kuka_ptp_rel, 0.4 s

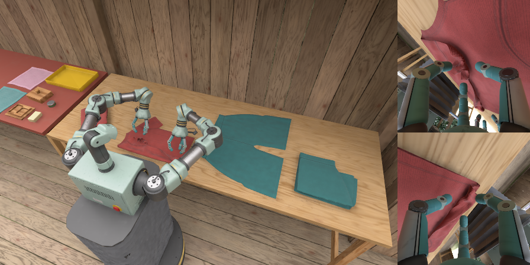R joints 96 28 -99 91 -99 122 21, 412 -135 62, -53 0 -85, -85 1 53, 52, tips 0 -34 147, 30 17 147, -30 17 147. L joints 97 23 -104 73 -102 128 3, 473 144 63, -53 0 -85, 85 0 -53, 51, tips 0 34 147, 29 -17 147, -29 -17 147. Torso joints 243. Base. Camera -402 -613 1226, 62 26 -74, 35 -93 -3

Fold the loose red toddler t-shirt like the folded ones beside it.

R: PTP_REL {A1 2.84, A2 0.99, A3 1.60, A4 2.88, A5 -3.46, A6 -3.14, A7 3.73}
R: GRIP(52.1)
L: PTP_REL {A1 2.14, A2 1.57, A3 2.56, A4 4.26, A5 -2.93, A6 -4.82, A7 5.43}
L: GRIP(51.3)
